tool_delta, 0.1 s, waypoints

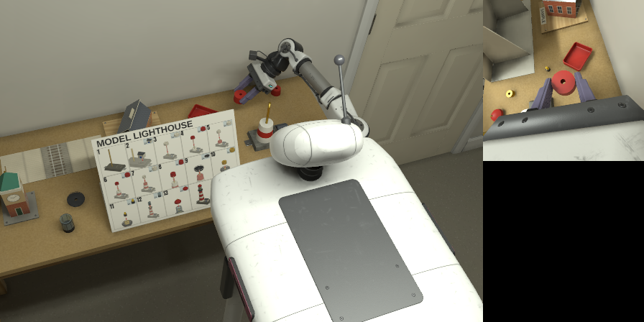R 103 1414 1354, -66 71 -25, -35 0 94, 43. Base. Camera 1548, 6 79 61, 100 -7 0

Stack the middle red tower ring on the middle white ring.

R529486455502500499490 B500500500
